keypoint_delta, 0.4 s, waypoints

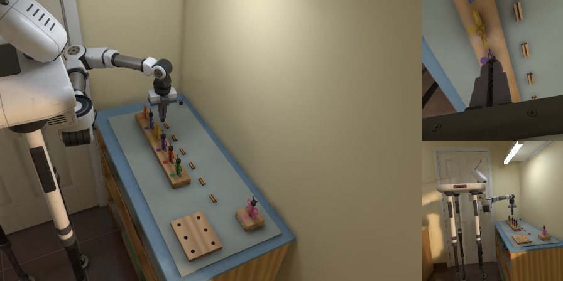R -123 919 1198, 1 100 0, 92 -1 39, 3. Base. Camera 1117, 6 66 75, 100 -9 0

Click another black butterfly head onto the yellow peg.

R475525528502499501492500500
